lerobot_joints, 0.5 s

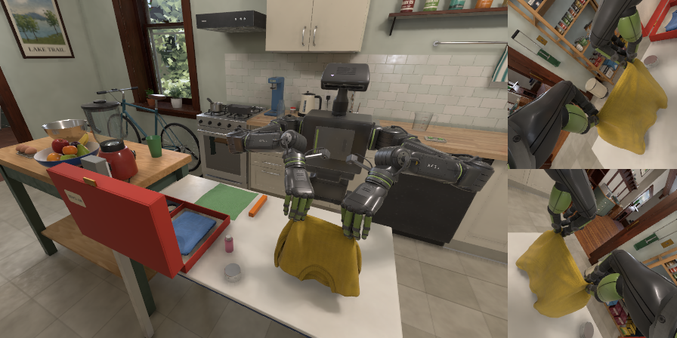R joints 89 26 -74 95 58 -70 36, 576 -19 1053, 19 0 -98, 84 52 17, 0, tips 12 38 124, 23 48 125, 2 51 127, -13 47 122, -28 49 109. L joints 90 41 -75 98 66 -65 27, 581 113 1051, 19 0 -98, -84 52 -16, 0, tips 12 -37 124, 17 -51 126, 5 -52 127, -13 -47 121, -28 -49 110. Torso joints 395. Base. Camera 1110 73 1469, -81 -37 -45, -41 91 1
{"right_j1.pos": 88.7, "right_j2.pos": 26.4, "right_j3.pos": -73.9, "right_j4.pos": 95.0, "right_j5.pos": 58.3, "right_j6.pos": -70.4, "right_j7.pos": 36.2, "right_grip.pos": 0, "right_thumb_x.pos": 12.2, "right_thumb_y.pos": 38.0, "right_thumb_z.pos": 124.5, "right_index_x.pos": 22.7, "right_index_y.pos": 48.1, "right_index_z.pos": 124.9, "right_middle_x.pos": 2.3, "right_middle_y.pos": 50.6, "right_middle_z.pos": 127.1, "right_ring_x.pos": -12.5, "right_ring_y.pos": 46.5, "right_ring_z.pos": 121.8, "right_little_x.pos": -27.5, "right_little_y.pos": 48.7, "right_little_z.pos": 109.1, "left_j1.pos": 89.6, "left_j2.pos": 40.5, "left_j3.pos": -75.4, "left_j4.pos": 98.5, "left_j5.pos": 66.1, "left_j6.pos": -64.6, "left_j7.pos": 27.5, "left_grip.pos": 0, "left_thumb_x.pos": 11.6, "left_thumb_y.pos": -37.2, "left_thumb_z.pos": 124.4, "left_index_x.pos": 17.0, "left_index_y.pos": -51.2, "left_index_z.pos": 125.6, "left_middle_x.pos": 4.7, "left_middle_y.pos": -51.6, "left_middle_z.pos": 127.4, "left_ring_x.pos": -12.7, "left_ring_y.pos": -47.0, "left_ring_z.pos": 121.4, "left_little_x.pos": -28.0, "left_little_y.pos": -48.7, "left_little_z.pos": 109.7, "t1.pos": 394.8, "forward.pos": 0.0, "left.pos": 0.0, "turn_left.pos": 0.0}

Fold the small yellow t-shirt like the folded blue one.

{"right_j1.pos": 89.1, "right_j2.pos": 21.9, "right_j3.pos": -75.0, "right_j4.pos": 81.6, "right_j5.pos": 54.8, "right_j6.pos": -61.2, "right_j7.pos": 29.0, "right_grip.pos": 0, "right_thumb_x.pos": 18.1, "right_thumb_y.pos": 68.2, "right_thumb_z.pos": 111.0, "right_index_x.pos": 19.1, "right_index_y.pos": 32.7, "right_index_z.pos": 117.6, "right_middle_x.pos": 4.9, "right_middle_y.pos": 38.4, "right_middle_z.pos": 120.9, "right_ring_x.pos": -12.5, "right_ring_y.pos": 46.5, "right_ring_z.pos": 121.8, "right_little_x.pos": -27.2, "right_little_y.pos": 48.8, "right_little_z.pos": 109.1, "left_j1.pos": 88.8, "left_j2.pos": 35.4, "left_j3.pos": -75.0, "left_j4.pos": 85.3, "left_j5.pos": 63.1, "left_j6.pos": -56.9, "left_j7.pos": 19.3, "left_grip.pos": 0, "left_thumb_x.pos": 17.6, "left_thumb_y.pos": -61.8, "left_thumb_z.pos": 115.0, "left_index_x.pos": 20.0, "left_index_y.pos": -36.7, "left_index_z.pos": 119.7, "left_middle_x.pos": 4.4, "left_middle_y.pos": -40.8, "left_middle_z.pos": 122.1, "left_ring_x.pos": -12.6, "left_ring_y.pos": -47.4, "left_ring_z.pos": 121.7, "left_little_x.pos": -27.9, "left_little_y.pos": -48.7, "left_little_z.pos": 109.7, "t1.pos": 393.8, "forward.pos": 0.0, "left.pos": 0.0, "turn_left.pos": 0.0}
